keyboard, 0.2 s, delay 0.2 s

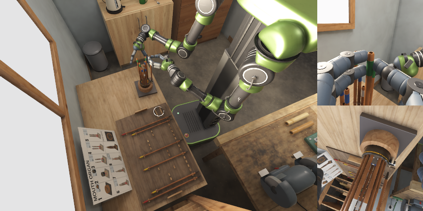R -153 974 872, 1 73 -68, 82 39 43, 126, tips 0 -75 146, 12 74 147, -12 74 147. L -52 788 734, -89 0 46, 46 1 89, 4, tips 0 11 145, 12 -11 146, -12 -10 146. Base. Camera 1911, 0 90 45, 100 0 0

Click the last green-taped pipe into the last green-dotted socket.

L> a7 f1 s3 x4
